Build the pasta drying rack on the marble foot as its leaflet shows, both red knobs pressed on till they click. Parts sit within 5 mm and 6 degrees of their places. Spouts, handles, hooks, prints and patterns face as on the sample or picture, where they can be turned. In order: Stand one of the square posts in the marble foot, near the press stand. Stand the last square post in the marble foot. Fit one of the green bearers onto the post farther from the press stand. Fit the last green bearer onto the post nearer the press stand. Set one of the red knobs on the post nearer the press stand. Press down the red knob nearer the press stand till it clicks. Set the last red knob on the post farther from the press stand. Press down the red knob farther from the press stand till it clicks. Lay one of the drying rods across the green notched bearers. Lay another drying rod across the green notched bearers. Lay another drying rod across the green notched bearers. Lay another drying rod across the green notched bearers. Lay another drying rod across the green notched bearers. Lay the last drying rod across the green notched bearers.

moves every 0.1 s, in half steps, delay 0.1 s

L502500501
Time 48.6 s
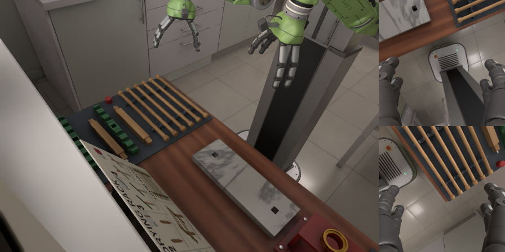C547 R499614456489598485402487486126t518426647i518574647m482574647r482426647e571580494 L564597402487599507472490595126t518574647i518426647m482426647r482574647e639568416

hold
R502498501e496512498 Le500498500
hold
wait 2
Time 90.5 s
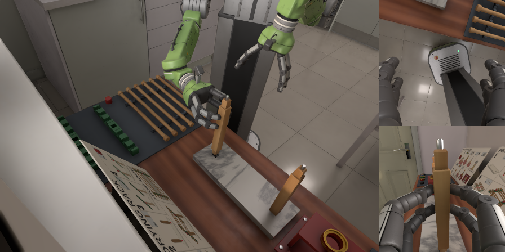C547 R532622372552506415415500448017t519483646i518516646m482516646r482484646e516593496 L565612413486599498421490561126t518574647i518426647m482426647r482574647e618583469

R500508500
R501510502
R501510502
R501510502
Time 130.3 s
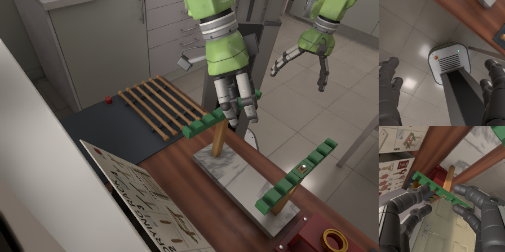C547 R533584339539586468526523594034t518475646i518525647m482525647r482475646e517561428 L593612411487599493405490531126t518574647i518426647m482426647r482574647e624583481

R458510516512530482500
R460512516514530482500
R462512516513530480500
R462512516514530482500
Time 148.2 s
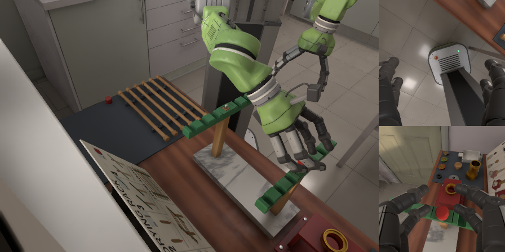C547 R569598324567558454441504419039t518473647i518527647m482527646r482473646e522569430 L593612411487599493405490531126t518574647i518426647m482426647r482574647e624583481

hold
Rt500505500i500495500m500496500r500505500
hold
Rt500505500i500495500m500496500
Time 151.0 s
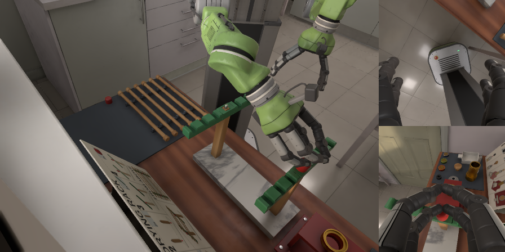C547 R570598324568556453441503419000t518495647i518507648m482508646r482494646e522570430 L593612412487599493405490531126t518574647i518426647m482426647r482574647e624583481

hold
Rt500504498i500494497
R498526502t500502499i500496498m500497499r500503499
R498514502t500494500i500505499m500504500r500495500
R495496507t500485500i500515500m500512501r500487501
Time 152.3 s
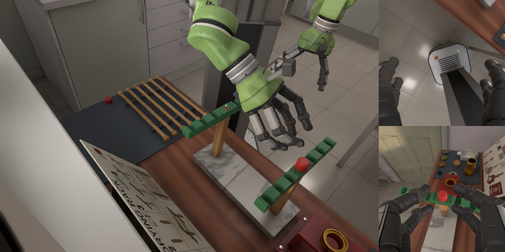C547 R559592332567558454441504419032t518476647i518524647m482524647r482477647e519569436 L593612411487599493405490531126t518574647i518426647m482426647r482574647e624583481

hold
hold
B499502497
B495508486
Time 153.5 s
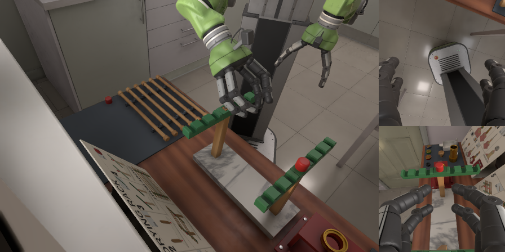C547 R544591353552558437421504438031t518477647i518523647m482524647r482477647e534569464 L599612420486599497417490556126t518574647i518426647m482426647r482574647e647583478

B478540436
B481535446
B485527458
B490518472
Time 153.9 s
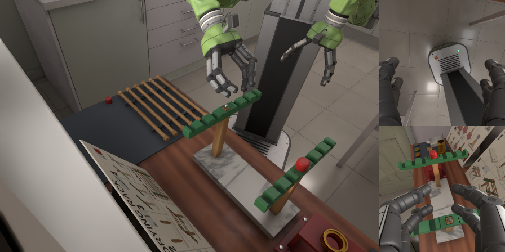C547 R537591370538558428410504456031t518477647i518523647m482524647r482477647e548569480 L604612425486599500431490571126t518574647i518426647m482426647r482574647e662583472

B495508486
hold
hold
hold
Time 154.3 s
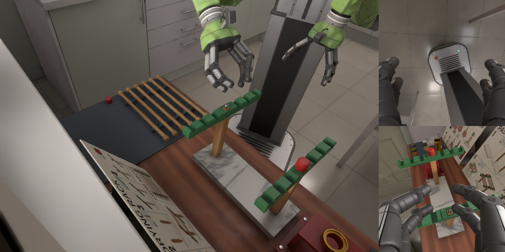C547 R535592373535558427409504459031t518477647i518523647m482524647r482477647e553569484 L605612425486599501433490574126t518574647i518426647m482426647r482574647e666583470

hold
hold
R496488501t500499500i500501500m500501500r500498500e493502495
R478484497500502500500t500498500i500502500m500502500e487508487 Le499498498
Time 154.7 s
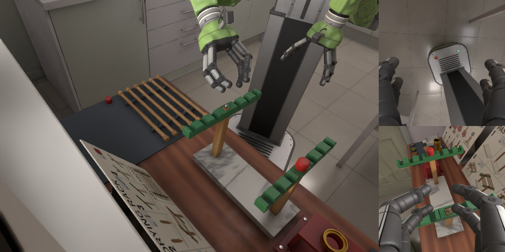C547 R535592373536558427409504459031t518477647i518523647m482524647r482477647e553569484 L604612425486599501433490574126t518574647i518426647m482426647r482574647e666583470

R451486495500508500500e478514482 Le500496500
R428492496500514500500e474520483 Le500494500
R412498501500524500500e474518490
R404504504501534502500e482516499 Le500500500
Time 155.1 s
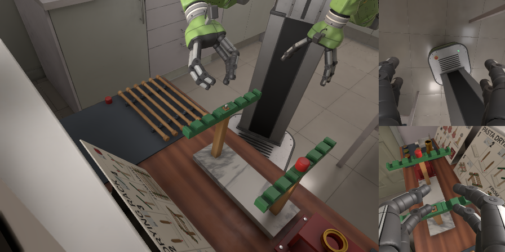C547 R523589372530558424406504466034t518475647i518525647m482525647r482475647e548572480 L604612425486599501433490574126t518574647i518426647m482426647r482574647e666583470

R405508511500538503500
R406510516500540503500
R406518520500540503500
R407522524500540503500
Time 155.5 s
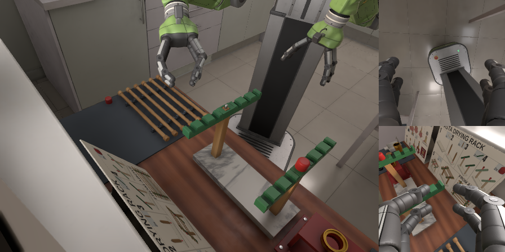C547 R502591374508558419400504492034t518475647i518525647m482525647r482475647e545574481 L604612425486599501433490574126t518574647i518426647m482426647r482574647e666583470

R407526530500542503500
R410526535500540503500
R415530541500540503500
R419532546501540502500
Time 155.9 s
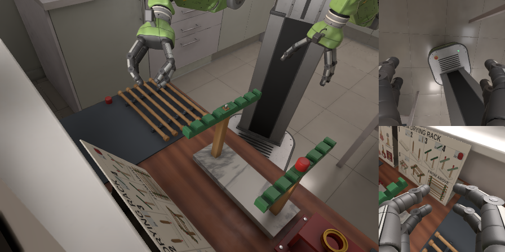C547 R484596379488558420402503517034t518475647i518525647m482525647r482475647e544577484 L604612425486599501433490574126t518574647i518426647m482426647r482574647e666583470

R425534551501540502500
R426536555500540503500
R430540560500540503500
R435542563500540503500
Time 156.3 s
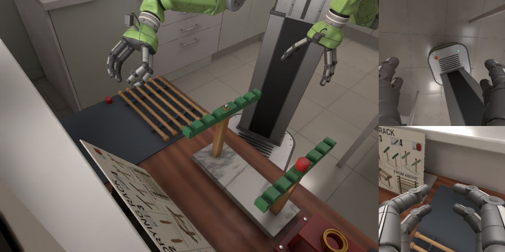C547 R466603389465558427410502544034t518475647i518525647m482525647r482475647e544580487 L604612425486599501433490574126t518574647i518426647m482426647r482574647e666583470

R441544567500542503500
R446546570501542502500
R451548574501540502500
R457550575500540503500
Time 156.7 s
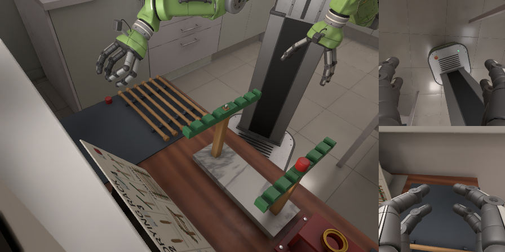C547 R451614405443558442429501571034t518475647i518525647m482525647r482475647e545583490 L604612425486599501433490574126t518574647i518426647m482426647r482574647e666583470

R461554576500540503500
R467558574501540502500
R472562575501538502500
R478568573501536502500
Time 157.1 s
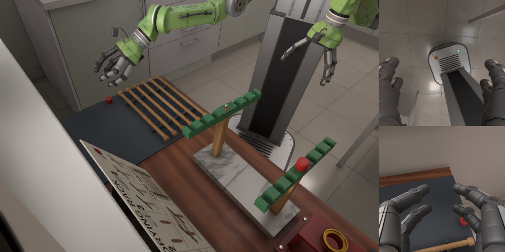C547 R442626421429558460452501588034t518475647i518525647m482525647r482475647e547587493 L604612425486599501433490574126t518574647i518426647m482426647r482574647e666583470

R485572562501526502500
R491568547501516502500
R498554527
R500538510
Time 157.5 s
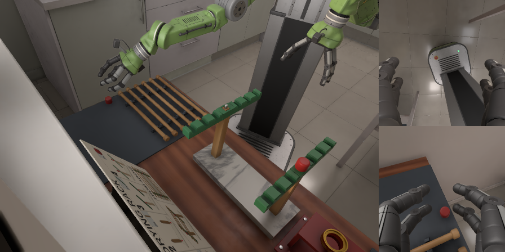C547 R438641433423558472466500594034t518475647i518525647m482525647r482475647e548592495 L604612425486599501433490574126t518574647i518426647m482426647r482574647e666583470

R501518502
hold
R503498500
hold
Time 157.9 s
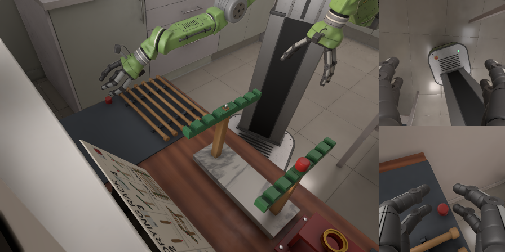C547 R438644434423557473467500594034t518475647i518525647m482525647r482475647e548593495 L604612425486599501433490574126t518574647i518426647m482426647r482574647e666583470

hold
R497504500
R493516501
R487528500
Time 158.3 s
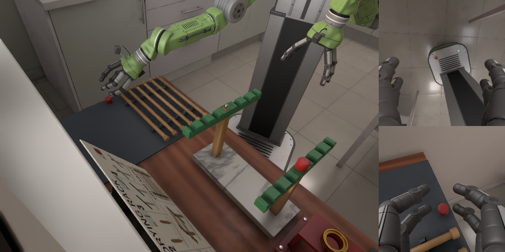C547 R438645433423557473467500594034t518475647i518525647m482525647r482475647e548594495 L604612425486599501433490574126t518574647i518426647m482426647r482574647e666583470

R486538498
R489536499
R496532501
R500524500
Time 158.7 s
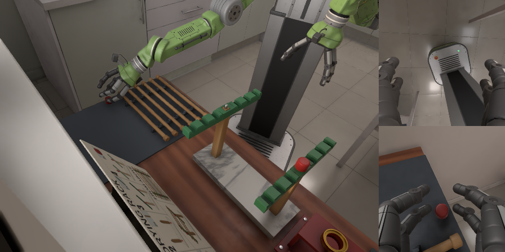C547 R435653433423557473467500594034t518475647i518525647m482525647r482475647e544595493 L604612425486599501433490574126t518574647i518426647m482426647r482574647e666583470

R503518500
R503510500
hold
hold
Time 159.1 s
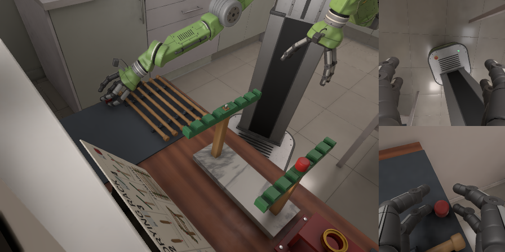C547 R435657433423557473467500594034t518475647i518525647m482525647r482475647e543596492 L604612425486599501433490574126t518574647i518426647m482426647r482574647e666583470

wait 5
Rt500506500i500494500m500495500r500505500
hold
Rt500506500i500494500m500495500r500505500
Rt500504500i500495500m500495500r500505500
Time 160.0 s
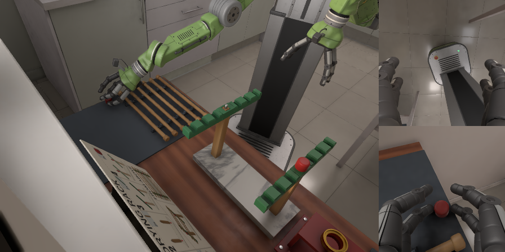C547 R435657433423557473467500594025t518480647i518520647m482522647r482479647e543596492 L604612425486599501433490574126t518574647i518426647m482426647r482574647e666583470

Rt500503499i500496499m500497499r500504499
Rt500508497i500488496m500489496r500512496
Rt500501500i500499500m500497500r500503500
Ri500502501m500497501
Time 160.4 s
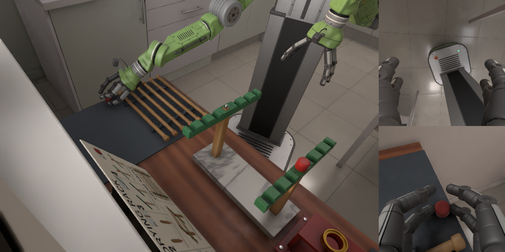C547 R435657433423557473467500594010t518487645i518512645m482519646r482482646e543596492 L604612425486599501433490574126t518574647i518426647m482426647r482574647e666583470

Rm500496501
Rr500504499
Rt500499500m500495499
Rm500495498r500505498
R501490502
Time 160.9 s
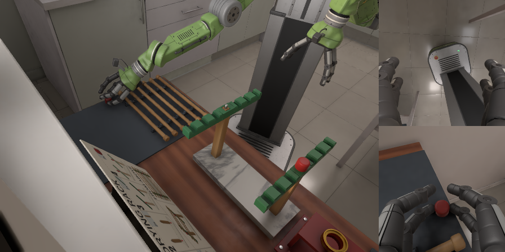C547 R435657433423557473467500594016t518484647i518516647m482519648r482481648e543596492 L604612425486599501433490574126t518574647i518426647m482426647r482574647e666583470

R501478502m500494498r500506498
R503458498m500494498
R508440491r500507498
R518424478m500493498
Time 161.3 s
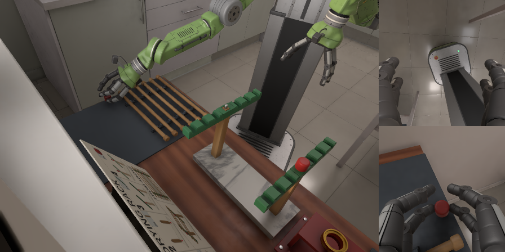C547 R435652433423557473467500594017t518483646i518516647m482519647r482481647e544595492 L604612425486599501433490574126t518574647i518426647m482426647r482574647e666583470

R530418461m500493497
R542418447r500508497
R550424441m500493497
R556430438r500509497
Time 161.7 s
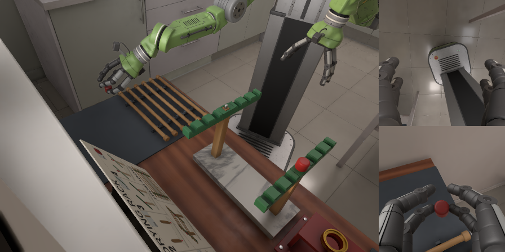C547 R439638427423557473467500594017t518483646i518516647m482518647r482481647e548592492 L604612425486599501433490574126t518574647i518426647m482426647r482574647e666583470

R560436437m500492497
R564440439r500509497
R569442439m500491497
R572446439r500510497
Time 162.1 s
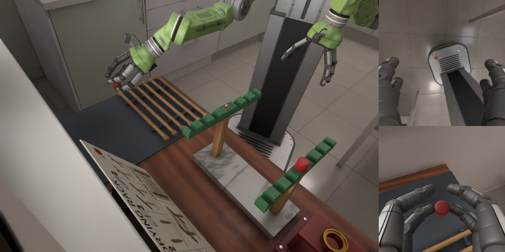C547 R453622412423557473467500594017t518483646i518516647m482518646r482482647e551588488 L604612425486599501433490574126t518574647i518426647m482426647r482574647e666583470

R574450439500498500500
R577452442500492500500m500490498e518480484
R579454445500482500500r500511497e519484495
R580458450500472500500e521490507
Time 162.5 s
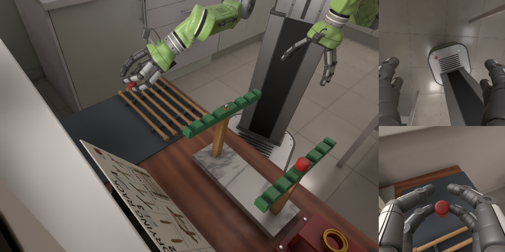C547 R469612399423557471464500593017t518483646i518516647m482518647r482482647e554585484 L604612425486599501433490574126t518574647i518426647m482426647r482574647e666583470

R581462454500466500500m500489497e520494512
R582464456500462500500r500511496e518494514 Le496508498
R582466456500462500500m500489496r500512496e515494513
R584468457500462500500m500488496e514494512
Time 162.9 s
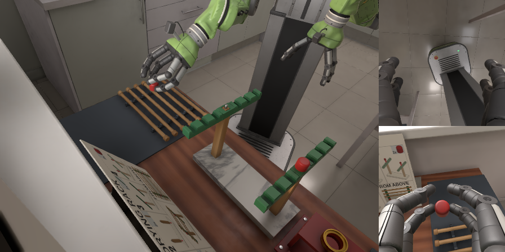C547 R486603388432557454444499583017t518483646i518516647m482518647r482482647e559583486 L605612425486599500433490574126t518574647i518426647m482426647r482574647e666583470

R586468461500462500500
R587474465502462499500
R589476468499462498500m500488495e509506505
R592480468499462498500m500487495r500513495e509508505
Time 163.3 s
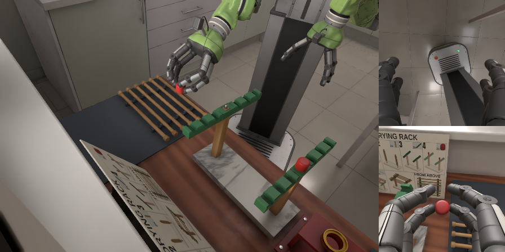C547 R505597378446557438424498565017t518483646i518516647m482518647r482482647e562582488 L604612425486599501433490574126t518574647i518426647m482426647r482574647e666583470

R593484473500462500500e509504505
R588490477500466500500
R580504483500474500500m500487495r500514495
R560516489500484500500
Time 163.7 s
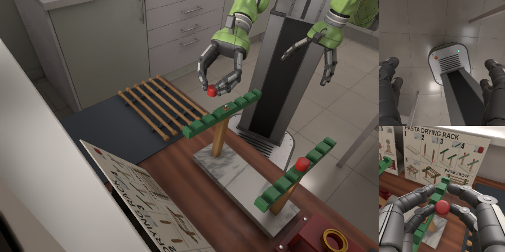C547 R525594372464557426409498542017t518483646i518516647m482518647r482482647e564583489 L604612425486599501433490574126t518574647i518426647m482426647r482574647e666584470

R530524497m500486495
R510520500
R501510502
Rr500515494
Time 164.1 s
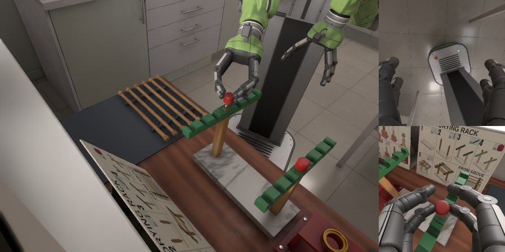C547 R533598370470557424407498536017t518483646i518516647m482518647r482482647e565584490 L605612425486599501433490574126t518574647i518426647m482426647r482574647e666584470

hold
Rm500485495
Rr500515494
Rm500485494
Rr500515494
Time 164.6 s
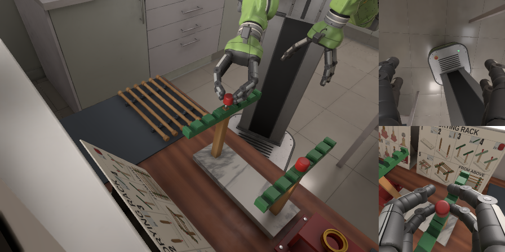C547 R533598370470557424407498536017t518483646i518516647m482518647r482482647e565584490 L605612425486599501433490574126t518574647i518426647m482426647r482574647e666584470

Rm500484494r500516494
hold
hold
Rm500483494
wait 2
Rr500517494
Rm500483493
Rm500482493
hold
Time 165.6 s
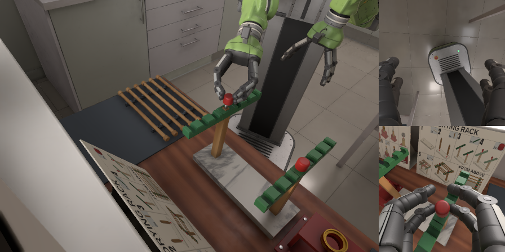C547 R533598370470557424407498536017t518483646i518516647m482518647r482482647e565584490 L604612425486599501433490574126t518574647i518426647m482426647r482574647e666584470

hold
Rr500518493
Rm500482493
hold
Rm500481493
hold
R498502501r500519493
R497506500500500497500
R497510500
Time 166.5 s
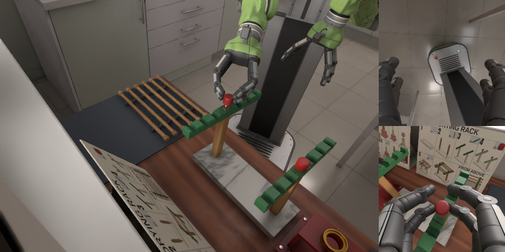C547 R533599370470557424407498536017t518483646i518516647m482518647r482482647e565584490 L604612425486599501433490574126t518574647i518426647m482426647r482574647e666584470

R498510501
R498510501m500480492
R501508502r500520492
R501506502
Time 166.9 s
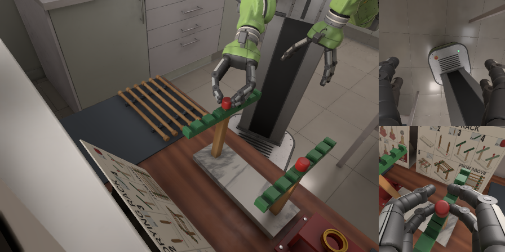C547 R532601369470558424407500536017t518483646i518516647m482518647r482482647e565585490 L604612425486599501433490574126t518574647i518426647m482426647r482574647e666584470

R501506502
R500506503
hold
Rr500521492
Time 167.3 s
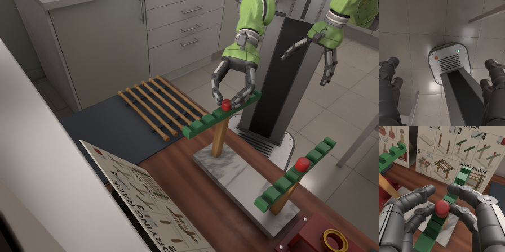C547 R532603369470558424407500536017t518483646i518516647m482518647r482482647e565585490 L604612425486599501433490574126t518574647i518426647m482426647r482574647e666584470

Rm500479492
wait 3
Rr500521491
hold
Rr500522491
R500500503
Rm500478491
Rt500498500i500503500m500480492r500520492
R501500502t500492500i500509500m500487493r500513493
Rt500489500i500511500m500492494r500508494
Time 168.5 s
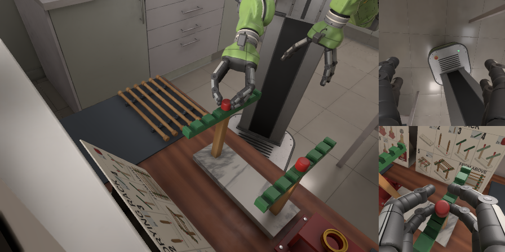C547 R532603369470558424407500536020t518482646i518518647m482518647r482482647e565586491 L605612425486599501433490574126t518574647i518426647m482426647r482574647e666584470

Ri500509500m500494494r500506494
Rm500495496r500505496
Rm500497498r500503498
Rm500499499r500501499
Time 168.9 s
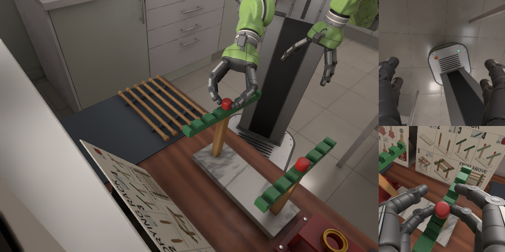C547 R532603369470558424407499536040t518472646i518528647m482519643r482482643e565586490 L604612425486599501433490574126t518574647i518426647m482426647r482574647e666584470

Rm500501500r500499500
Rm500502501r500498501
Rm500503501r500497501
Rm500505502r500495502
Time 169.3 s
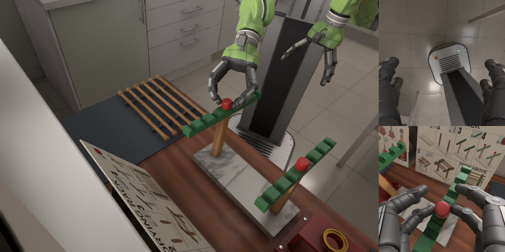C547 R532603369470558424407500536040t518472646i518528647m482521644r482480644e565586490 L604612425486599501433490574126t518574647i518426647m482426647r482574647e666584470

Rm500506502r500494502
Rm500506502r500494502
hold
hold
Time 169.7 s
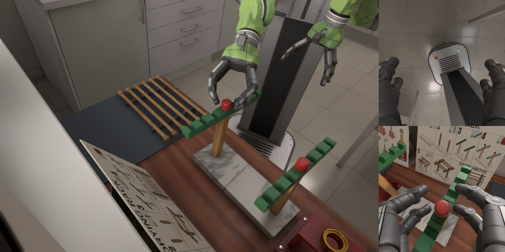C547 R532603369470558424407500536040t518472646i518528647m482527646r482473646e565586490 L604612425486599501433490574126t518574647i518426647m482426647r482574647e666584470

R500488503
R500478503
R500474503
R501474502
R500482500
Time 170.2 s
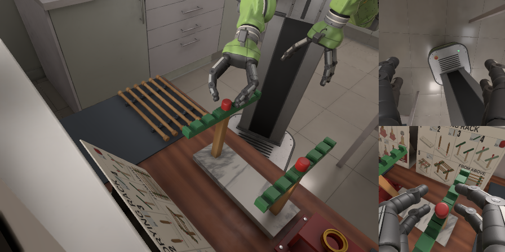C547 R532600370470558424407499536040t518472646i518528647m482528647r482472646e565585490 L604612425486599501433490574126t518574647i518426647m482426647r482574647e666584470

hold
hold
hold
Rt500505500i500495500m500495500r500505500
hold
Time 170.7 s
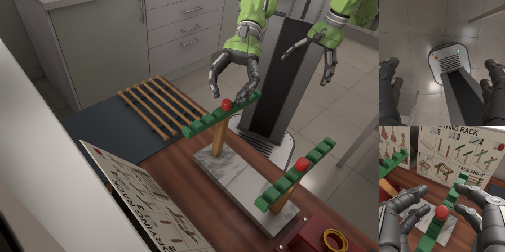C547 R532598369470558424407500536040t518472646i518528647m482528647r482472646e565584489 L604612425486599501433490574126t518574647i518426647m482426647r482574647e666584470

Rt500505500i500495500m500495500r500505500
Rt500505500i500495500m500495500r500505500
Rt500505500i500495500m500495500r500505500
Rt500505500i500495500m500495500r500505500
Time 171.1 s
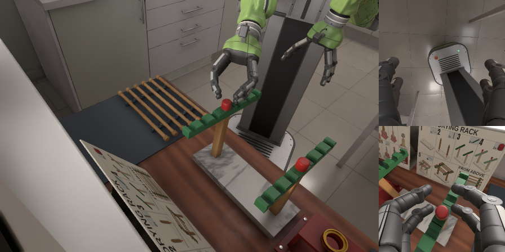C547 R532598369470558424407500536026t518479646i518521647m482521647r482479646e565584489 L604612425486599501433490574126t518574647i518426647m482426647r482574647e666584470

Rt500505500i500495500m500495500r500505500
Rt500505500i500495500m500495500r500505500
Rt500505500i500494500m500495500r500505500
Rt500505500i500494500m500495500r500505500
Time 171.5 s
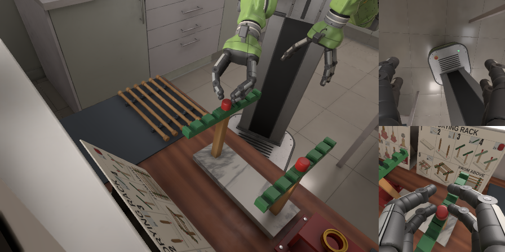C547 R532598369470558424407500536014t518486646i518516647m482516647r482485646e565584489 L604612425486599501433490574126t518574647i518426647m482426647r482574647e666584470

Rt500505500i500494500m500495500r500505500
Rt500505500i500494500m500495500r500505500
Rt500505500i500494500m500495500r500505500
Rt500505500i500495500m500495500r500505500
